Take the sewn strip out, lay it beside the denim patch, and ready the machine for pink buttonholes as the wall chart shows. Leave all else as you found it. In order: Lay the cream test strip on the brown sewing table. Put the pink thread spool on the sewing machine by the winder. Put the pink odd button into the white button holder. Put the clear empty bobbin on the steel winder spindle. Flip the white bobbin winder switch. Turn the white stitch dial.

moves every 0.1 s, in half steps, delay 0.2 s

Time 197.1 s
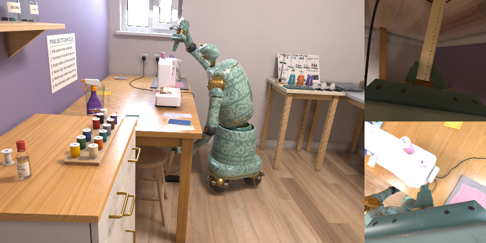C519 R487549791470591471431500572000e522546860 L498748782443534575418485445033e559672709

hold
hold
hold
hold
hold
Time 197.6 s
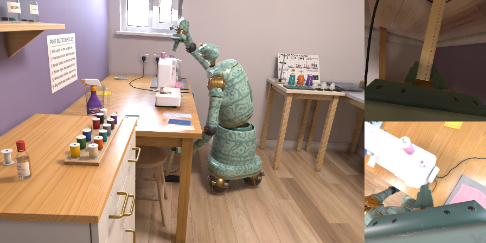C519 R487549791470591471431500572000e522546860 L498748782443534575418485445033e559672709

hold
hold
hold
hold
hold
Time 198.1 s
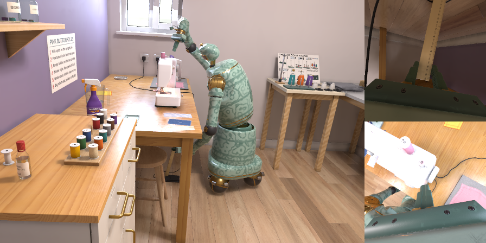C519 R487549791470591471431500572000e522546860 L498748782443534575418485445033e559672709

hold
hold
hold
hold
hold
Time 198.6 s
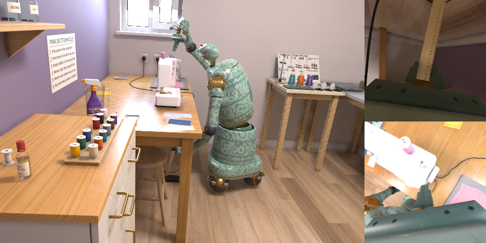C519 R487549791470591471431500572000e522546860 L498748782443534575418485445033e559672709

hold
hold
hold
hold
hold
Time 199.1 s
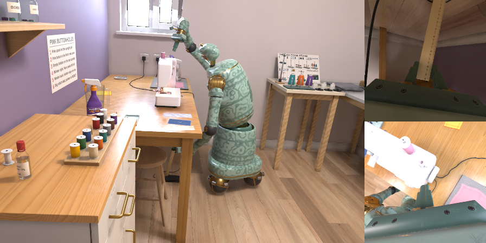C519 R487549791470591471431500572000e522546860 L498748782443534575418485445033e559672709

hold
hold
hold
hold
hold
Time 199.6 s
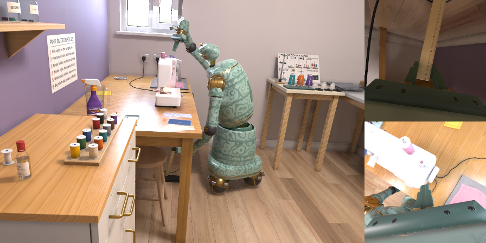C519 R487549791470591471431500572000e522546860 L498748782443534575418485445033e559672709

hold
hold
hold
hold
hold
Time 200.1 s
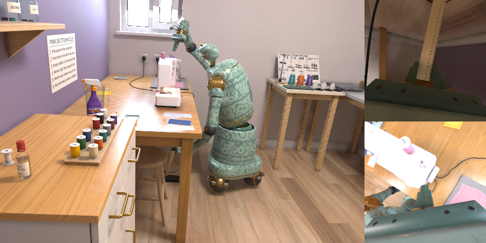C519 R487549791470591471431500572000e522546860 L498748782443534575418485445033e559672709

hold
hold
hold
hold
hold
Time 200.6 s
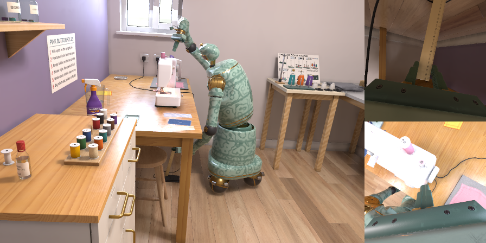C519 R487549791470591471431500572000e522546860 L498748782443534575418485445033e559672709

hold
hold
hold
hold
hold
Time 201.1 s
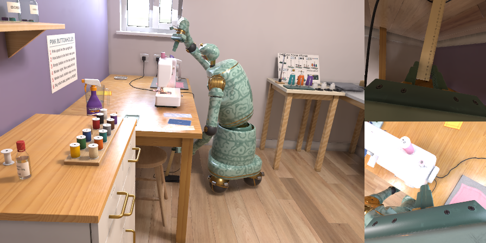C519 R487549791470591471431500572000e522546860 L498748782443534575418485445033e559672709

hold
hold
hold
hold
hold
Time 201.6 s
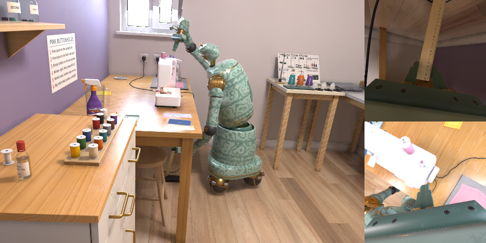C519 R487549791470591471431500572000e522546860 L498748782443534575418485445033e559672709

hold
hold
hold
hold
hold
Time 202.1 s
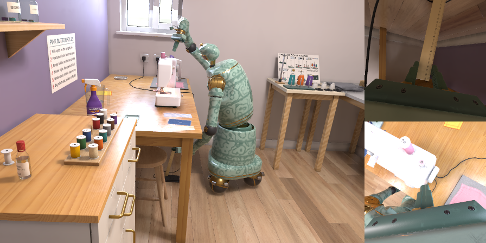C519 R487549791470591471431500572000e522546860 L498748782443534575418485445033e559672709

hold
hold
hold
hold
hold
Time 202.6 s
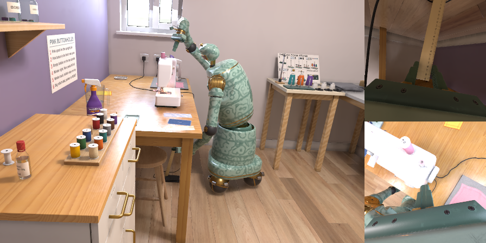C519 R487549791470591471431500572000e522546860 L498748782443534575418485445033e559672709

hold
hold
hold
hold
hold
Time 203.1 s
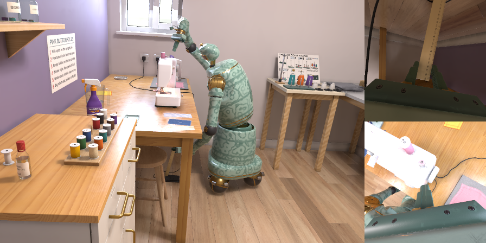C519 R487549791470591471431500572000e522546860 L498748782443534575418485445033e559672709

hold
hold
hold
hold
hold
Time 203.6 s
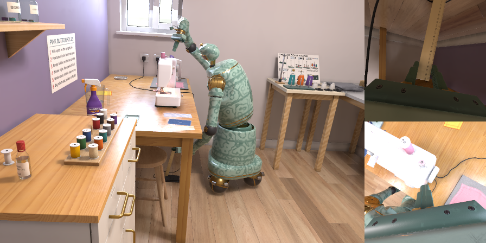C519 R487549791470591471431500572000e522546860 L498748782443534575418485445033e559672709

hold
hold
hold
hold
hold
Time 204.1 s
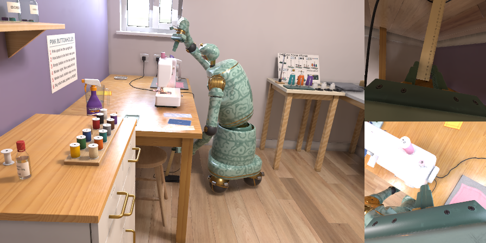C519 R487549791470591471431500572000e522546860 L498748782443534575418485445033e559672709

hold
hold
hold
hold
hold
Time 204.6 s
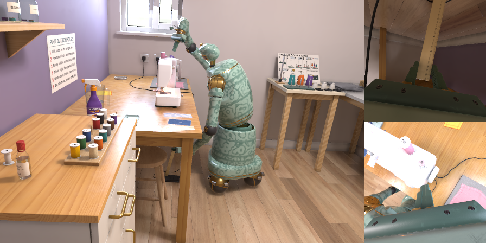C519 R487549791470591471431500572000e522546860 L498748782443534575418485445033e559672709

hold
hold
hold
hold
hold
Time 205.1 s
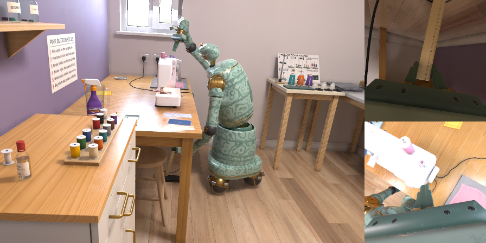C519 R487549791470591471431500572000e522546860 L498748782443534575418485445033e559672709

hold
hold
hold
hold
hold
